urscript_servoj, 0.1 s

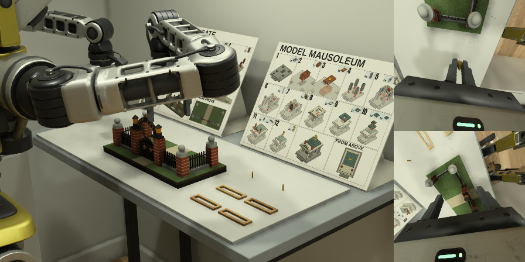R joints 99 40 -84 116 -78 98 2, 372 -125 168, 0 0 -100, -97 26 0, 80. L joints 109 51 -107 118 100 -83 -32, 387 194 112, 1 0 -100, -99 10 -1, 12. Torso joints 398. Base. Camera -445 -1271 618, 58 74 -33, 78 -63 -3
servoj([1.7357, 0.7019, -1.4623, 2.0201, -1.3656, 1.7037, 0.0333]) # right
rq_move(69) # right
servoj([1.9065, 0.8929, -1.8652, 2.0511, 1.7377, -1.4484, -0.5537]) # left
rq_move(228) # left
set_torso([0.398])
set_base([0.000, 0.000, 0.0000])

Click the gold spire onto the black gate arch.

servoj([1.7356, 0.8814, -1.4499, 2.0515, -1.3627, 1.7376, -0.1120]) # right
servoj([1.9628, 0.7947, -1.8236, 2.0266, 1.8246, -1.4809, -0.4676]) # left
rq_move(254) # left
set_base([0.000, 0.000, -0.0001])
